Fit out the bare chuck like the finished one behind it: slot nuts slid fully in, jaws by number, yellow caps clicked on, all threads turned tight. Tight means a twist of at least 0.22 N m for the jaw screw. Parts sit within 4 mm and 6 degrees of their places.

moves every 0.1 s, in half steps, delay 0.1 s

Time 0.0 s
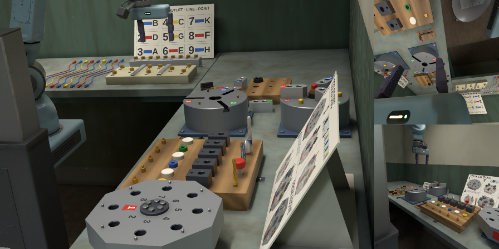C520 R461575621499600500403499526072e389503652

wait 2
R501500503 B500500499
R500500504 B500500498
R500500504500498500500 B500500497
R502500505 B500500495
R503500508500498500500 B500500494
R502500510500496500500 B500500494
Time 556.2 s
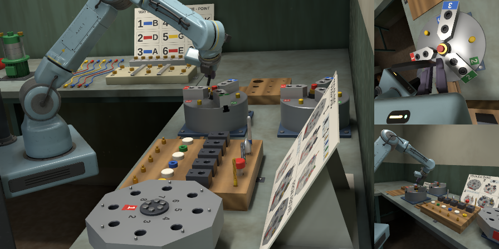C520 R506615657499578562587532462008e441542663

R453520445469544580500
R455520446462544577500
R457522447455544572500
R457524447451544567500
R457526447444542563500
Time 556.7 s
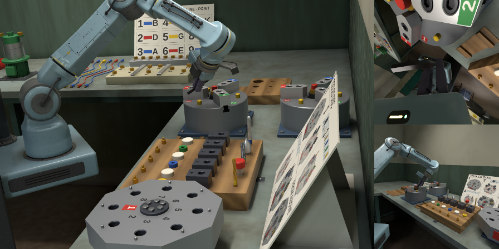C520 R493621642462582543526554420008e449550665

R460526451442540558500
R462532452441538551500
R465538453446530540500e532568534
R466560456462518526500e534574530
R470580461479508514500
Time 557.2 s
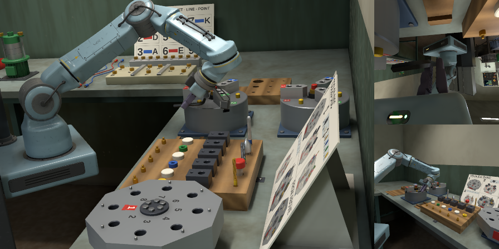C520 R482630629435573520479507403008e458565671

R479588471491504504500
R489586486
R497564496
R499538497500500500500
R500518500
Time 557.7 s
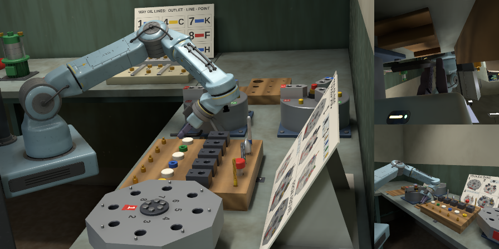C520 R478650624432572517476500403008e465583675

hold
hold
R500498500
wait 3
R500500500
R500502500
R499506502
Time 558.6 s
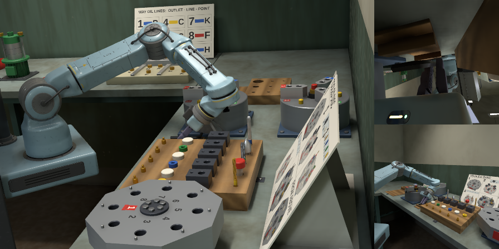C520 R478652624432572517476500403008e465585675

R499508502
R499508502500498500500
R499508502
R500506500
R500504500
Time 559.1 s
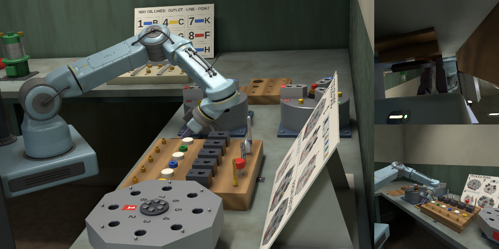C520 R478654624432572516477500403008e466587676

R500504500
hold
R500500500
hold
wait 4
R500500500500500500510
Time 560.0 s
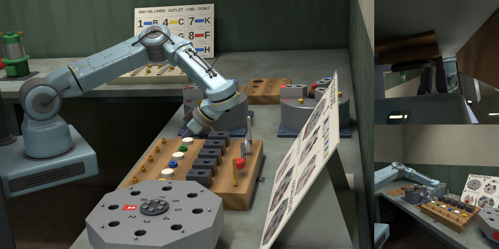C520 R478654624432572516477500403008e466587676

hold
hold
hold
hold
hold
R505488498
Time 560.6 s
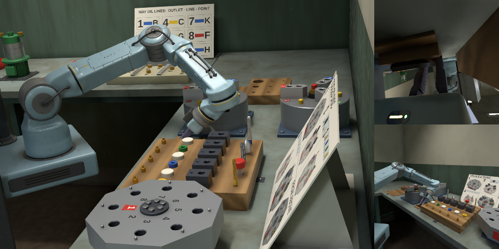C520 R478654624432572516477500403018e466587676

R509474496
R511450487
R511426483
R504404478
R497392474500500500540
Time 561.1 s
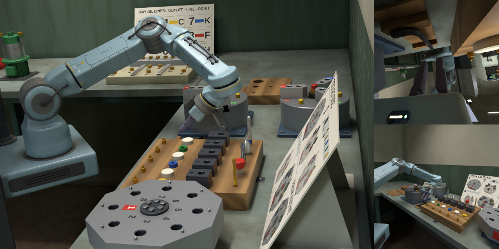C520 R480641621432572516477500403018e464579672

R492388471500500500540
R487386471500500500540
R485388472500500500540
R484392474502500501529
R483400476
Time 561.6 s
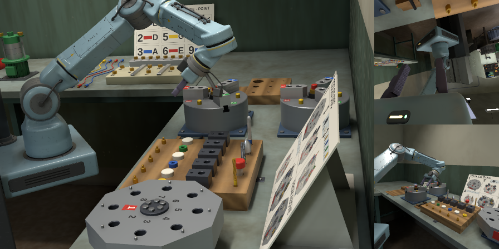C520 R477607613432572517477501403071e452553659

R483412480499500502500
R487438494
R493466510
R504498533
R513524549
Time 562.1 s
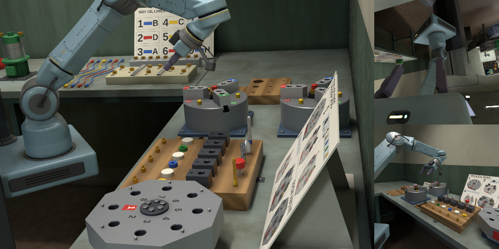C520 R474593612432572516477500403072e445544654

R518548554
R516558548
R510548530
R504532513
R501516503
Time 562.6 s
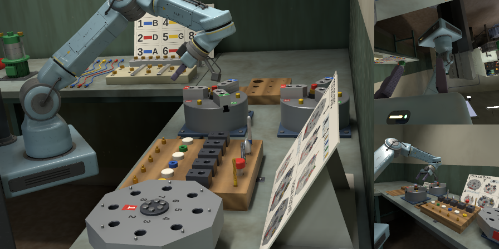C520 R478605624432571516477500403072e449551664

hold
hold
hold
R500500500
hold
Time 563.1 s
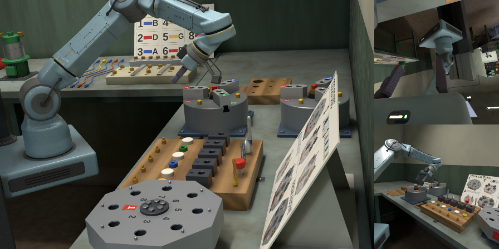C520 R478606624432571516477500403072e450552665

hold
hold
hold
hold
hold
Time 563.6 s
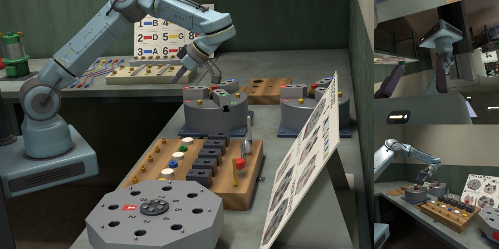C520 R478606624432571516477500403072e450552665

done
